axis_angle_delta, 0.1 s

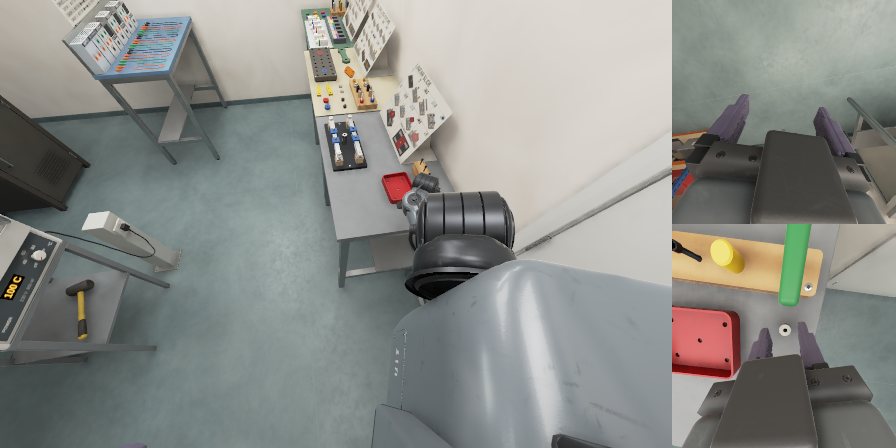R -60 -637 905, -26 -22 -94, -64 77 -1, 39. L 579 275 968, 0 0 -100, 0 -100 0, 94. Base. Head -77 60. Camera 175 -65 1673, 11 -49 -87, -98 -22 0

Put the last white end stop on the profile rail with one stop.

right position: 0.0 -0.1 -1.8; rotation: 0.54 0.84 0.00 0.7
left position: 0.0 0.0 0.0
head: 0.1 0.0
